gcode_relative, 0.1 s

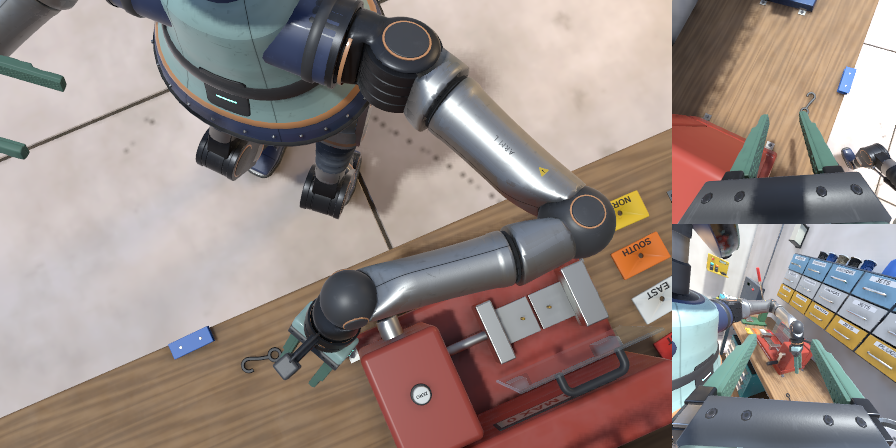R 296 -101 1321, -10 99 -7, 93 12 34, 80. L 469 255 1039, 51 -12 -85, -31 -95 -5, 44. Camera 355 278 1964, -11 -6 -99, -37 93 -1

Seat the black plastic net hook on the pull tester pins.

T2 G91 G1 X2.5 Y-12.4 Z-19.5 A-1.1 B0.6 C1.7 S43.9
